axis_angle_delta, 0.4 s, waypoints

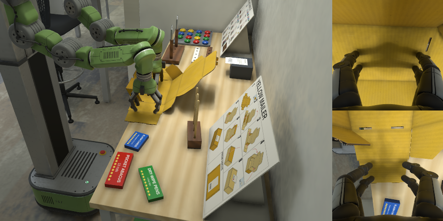R 538 -196 896, 0 10 -100, 100 1 0, 66, tips 18 -41 147, 18 41 146, -18 41 147, -18 -41 147. L 525 36 865, 1 0 -100, -2 100 0, 126, tips 19 71 147, 18 -72 146, -18 -70 146, -18 71 147. Base. Camera 799 -1158 1583, -15 80 -58, 98 19 2

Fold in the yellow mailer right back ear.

right position: 8.6 -1.2 -0.9; rotation: -1.00 0.01 0.03 3.2; gripper: 6.6; thumb: 0.0 0.0 0.0; index: 0.0 0.1 0.0; middle: 0.0 0.0 0.0; ring: 0.0 0.0 0.0
left position: -0.2 0.1 -1.8; rotation: -0.15 0.93 0.33 0.3; gripper: 11.2; thumb: -0.2 -0.8 0.2; index: 0.0 0.6 0.2; middle: 0.0 0.2 0.0; ring: 0.0 -0.4 0.1
base: 0.0 0.0 0.0
